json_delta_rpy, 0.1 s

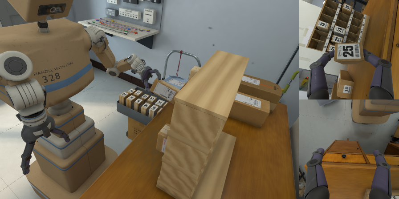R 349 -279 406, 0 0 -100, 0 100 0, 126, tips 0 -74 146, 0 74 147. L 460 249 458, 82 -57 -2, -22 -28 -93, 62, tips 0 39 146, 0 -40 146. Base. Camera 786 -456 915, -36 73 -58, 86 50 8

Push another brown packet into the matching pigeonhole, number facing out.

{"right": {"position": {"x": 0.0, "y": -0.3, "z": -0.1}}, "left": {"position": {"x": 5.7, "y": -23.3, "z": 3.2}, "rotation": {"roll": 1.3, "pitch": -1.7, "yaw": -0.7}, "grip": 0.38}}
